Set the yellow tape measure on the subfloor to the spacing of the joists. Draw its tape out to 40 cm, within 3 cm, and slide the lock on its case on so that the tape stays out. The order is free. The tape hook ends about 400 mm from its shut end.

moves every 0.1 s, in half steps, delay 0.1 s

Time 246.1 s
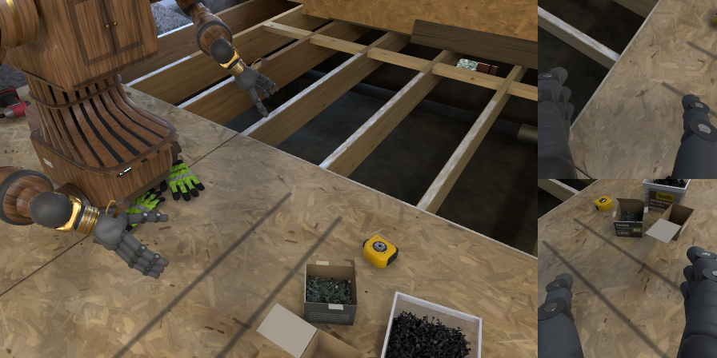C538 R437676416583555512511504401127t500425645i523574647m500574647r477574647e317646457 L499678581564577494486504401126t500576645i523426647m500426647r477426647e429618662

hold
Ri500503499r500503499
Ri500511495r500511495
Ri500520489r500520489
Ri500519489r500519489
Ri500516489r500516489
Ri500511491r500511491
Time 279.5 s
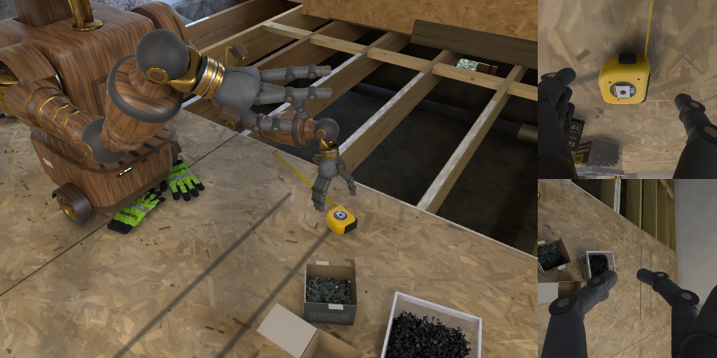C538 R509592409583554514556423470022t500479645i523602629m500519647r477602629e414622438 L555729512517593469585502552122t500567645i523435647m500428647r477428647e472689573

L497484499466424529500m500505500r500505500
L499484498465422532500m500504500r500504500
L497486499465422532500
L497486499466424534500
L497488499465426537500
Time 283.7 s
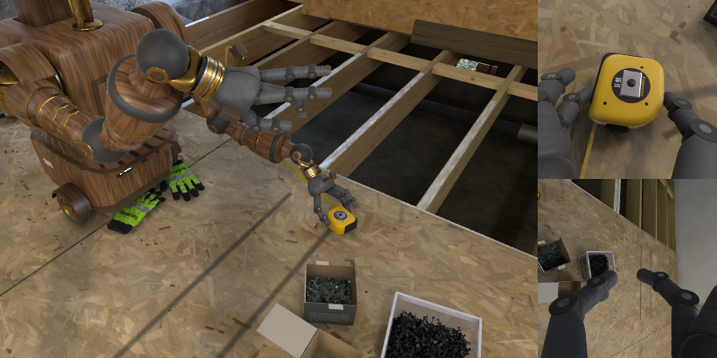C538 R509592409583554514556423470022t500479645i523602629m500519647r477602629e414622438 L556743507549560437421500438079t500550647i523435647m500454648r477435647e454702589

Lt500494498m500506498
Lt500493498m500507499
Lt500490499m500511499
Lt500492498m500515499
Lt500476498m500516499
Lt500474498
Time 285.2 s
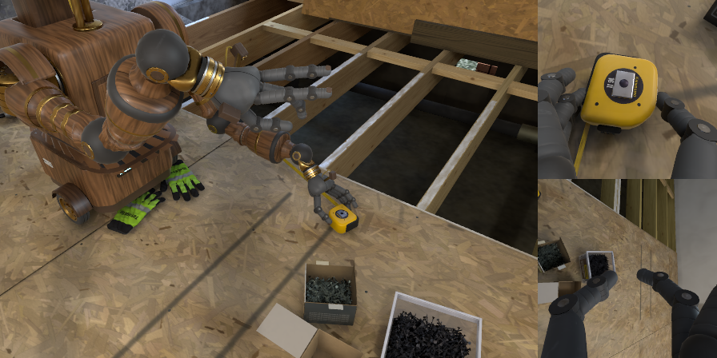C538 R509592409583554514556423470022t500479645i523602629m500519647r477602629e414622438 L556743507549560437421500438075t500541646i523435647m500449647r477435647e454702589

L523494470500498500500
L532496458500494500500
L540496443500492500500
L546496433500492500500
L546496428500490500500
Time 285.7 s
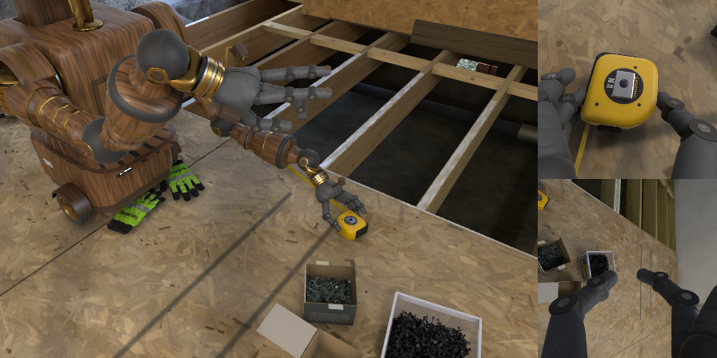C538 R509592409583554514556423470022t500479645i523602629m500519647r477602629e414622438 L563743497551560439424500435075t500541646i523435647m500449647r477435647e460698577

L543496427500490500500
L535496434502490499500
L529496444502490499500
L521498457
L512500471500496500500
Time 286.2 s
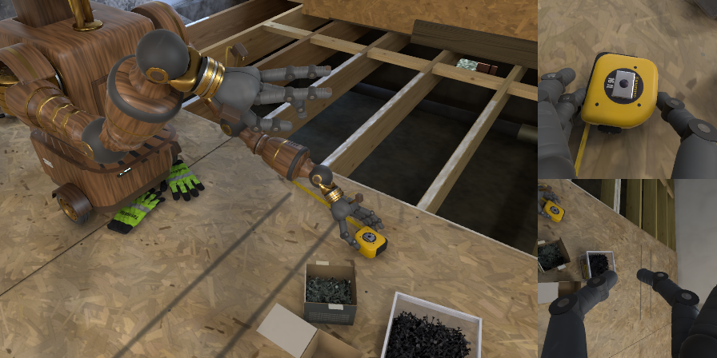C538 R509592409583554514556423470022t500479645i523602629m500519647r477602629e414622438 L574743479557560444430500429075t500541646i523435647m500449647r477435647e472682556

L508500485
L504498491500498500500
hold
L499498498
hold
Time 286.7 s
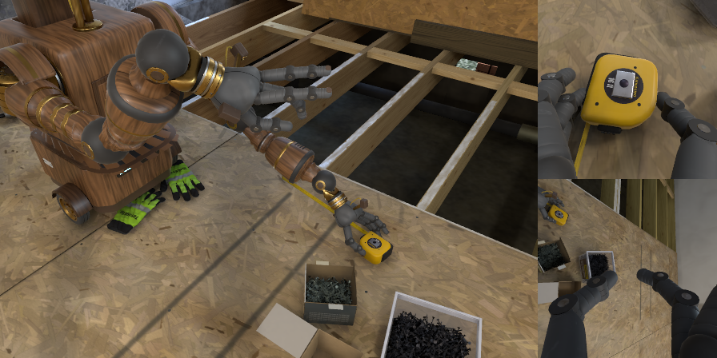C538 R509592409583554514556423470022t500479645i523602629m500519647r477602629e414622438 L576743474558560445431500427075t500541646i523435647m500449647r477435647e477674549

hold
Lt500487499m500519500
L500496500t500496500m500506501
Lt500501500i500499500m500499500r500499500
L500494500t500502500i500497500m500498500r500497500
Lt500503500i500496500m500497500r500496500
L499494503t500504501i500496500m500497500r500496500
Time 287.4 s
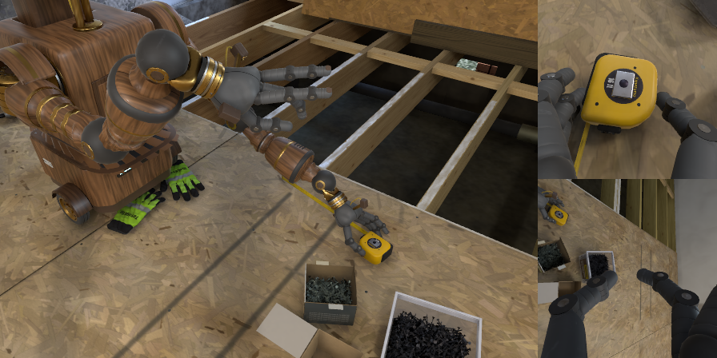C538 R509592409583554514556423470022t500479645i523602629m500519647r477602629e414622438 L576743474558560445431500427079t500543647i523433647m500446647r477433647e476675550

L496488505t500519501i500495500m500487500r500495500
L492478506t500520500i500496500m500487500
L489462508t500518498m500490499
L483450511t500513497i500502500r500501500
L475438513502498499500i500504500m500498500r500504500
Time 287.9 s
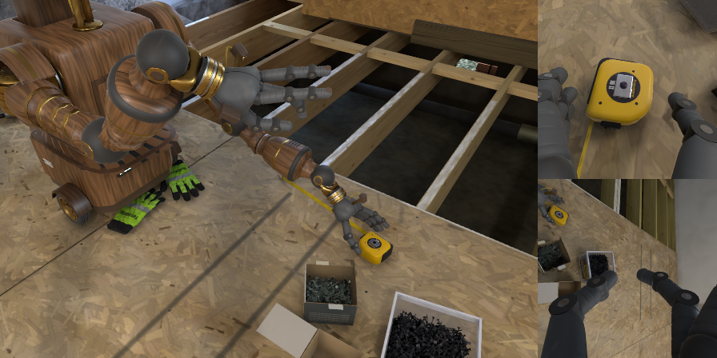C538 R509592409583554514556423470022t500479645i523602629m500519647r477602629e414622438 L574737475558560445431500427111t500561647i523426647m500433647r477426647e471682554

L469430514502496499500t500506499i500504500r500504500
L465428514502496499500
L460430514504496498500
L457432513504496498500
L458434511504494498500
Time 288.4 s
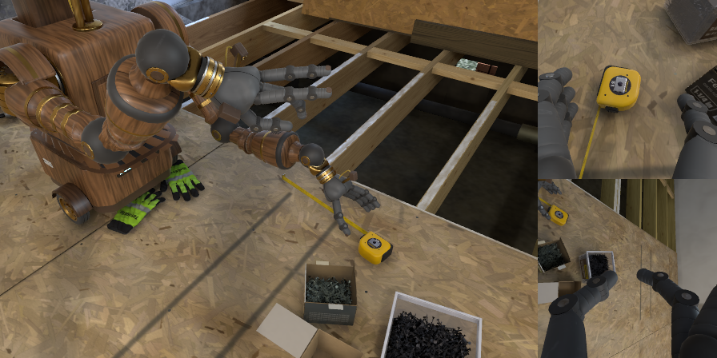C538 R509592409583554514556423470022t500479645i523602629m500519647r477602629e414622438 L564717480561561449434502425122t500570645i523431647m500431647r477431647e459694560

L466448509504496498500
L473464505504498498500
L486480503502498499500
hold
hold
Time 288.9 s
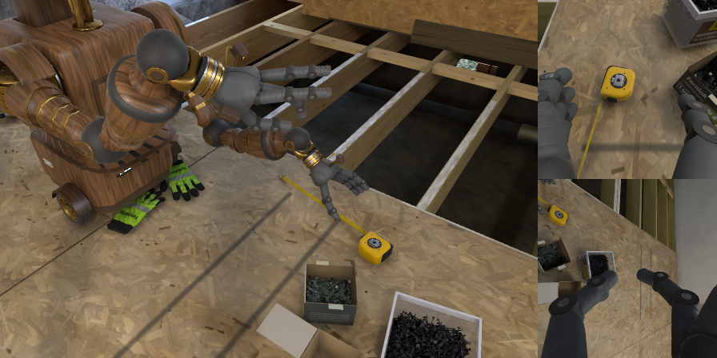C538 R509592409583554514556423470022t500479645i523602629m500519647r477602629e414622438 L557706483563561453437505423122t500571645i523431647m500431647r477431647e455696560

L501500497
hold
hold
hold
hold
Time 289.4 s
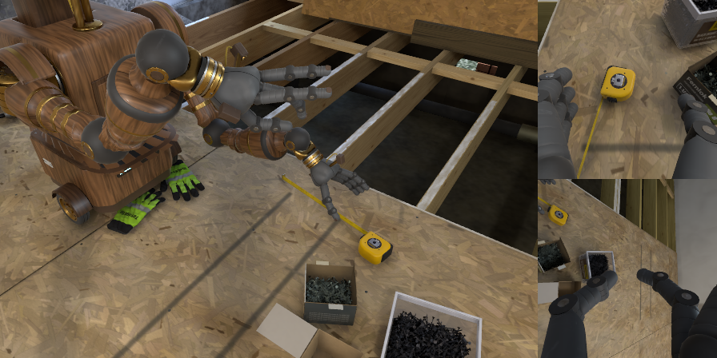C538 R509592409583554514556423470022t500479645i523602629m500519647r477602629e414622438 L557707482563561453437505423122t500571645i523431647m500431647r477431647e455696559

hold
hold
hold
hold
hold
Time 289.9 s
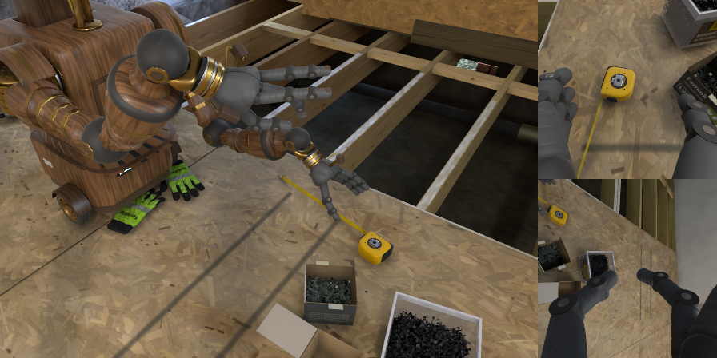C538 R509592409583554514556423470022t500479645i523602629m500519647r477602629e414622438 L557707482563561453437505423122t500571645i523431647m500431647r477431647e455696559

done
